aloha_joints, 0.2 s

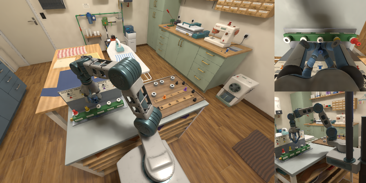R joints 6 -43 17 91 0 71 -9, 541 224 162, 0 0 -100, 69 72 0, 10, tips 0 -14 157, 16 0 157, 0 15 158, -14 0 157. Torso joints 591. Base. Head -23 46. Camera 14 132 704, 64 -27 -72, -39 -92 0
[0.102, -0.753, 0.305, 1.592, -0.001, 1.241, -0.152, 0.06, 0.000, -0.014, 0.157, 0.016, 0.000, 0.157, 0.000, 0.015, 0.158, -0.014, 0.000, 0.157, 0.591, 0.000, 0.000, 0.000, -0.401, 0.799]

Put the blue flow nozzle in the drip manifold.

[0.110, -0.762, 0.319, 1.627, -0.001, 1.193, -0.151, 0.00, 0.000, -0.005, 0.152, 0.002, 0.000, 0.150, 0.000, -0.001, 0.149, 0.000, 0.000, 0.150, 0.591, 0.000, 0.000, 0.000, -0.400, 0.799]
